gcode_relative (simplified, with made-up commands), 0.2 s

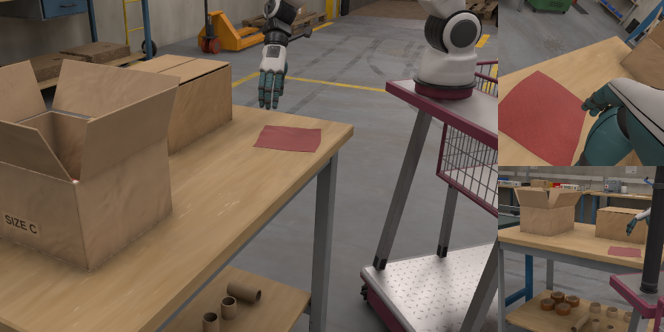R 785 -108 886, 0 0 -100, 49 87 0, 96, tips 15 -12 123, 21 106 124, 4 106 125, -13 107 122. Camera 1215 1148 1299, -24 -87 -42, -96 27 -1

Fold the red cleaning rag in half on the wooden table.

G91 G1 X0.7 Y5.5 Z-2.3 A0.0 B0.0 C0.0 S91.7
M100 (thumb) 0.0 10.0 1.0
M100 (index) 0.0 -10.0 1.0
M100 (middle) 0.0 -11.0 0.0
M100 (ring) 0.0 -11.0 0.0
